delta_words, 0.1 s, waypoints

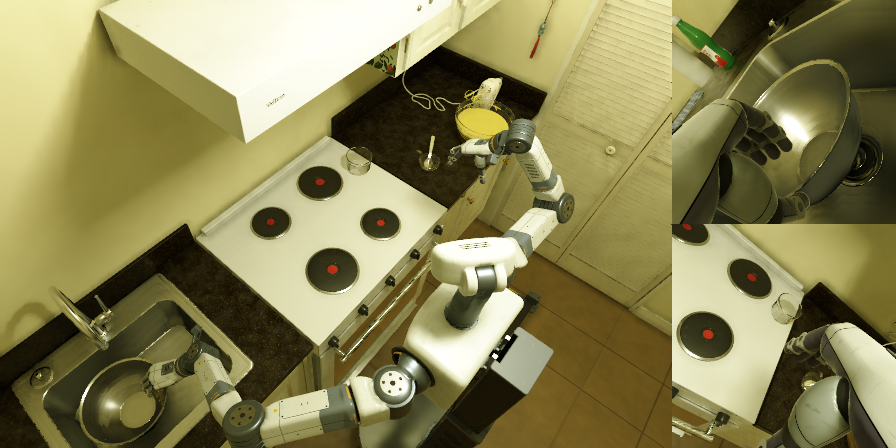R 416 992 958, 0 100 0, -74 0 67, 96, tips 15 -12 123, 21 106 124, 4 106 125, -13 107 122, -28 104 102. L -522 1382 425, -27 95 -14, 95 29 13, 42, tips 15 -18 124, 21 -75 125, 4 -75 125, -12 -76 122, -27 -77 110. Base. Camera 2268, 1 80 60, 100 -1 0

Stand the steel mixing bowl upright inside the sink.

R right 0 L right 38 up 79 away 5 tipaway 0 open 1t500500500i500500500m500501500r500500500l499501500 B500500500
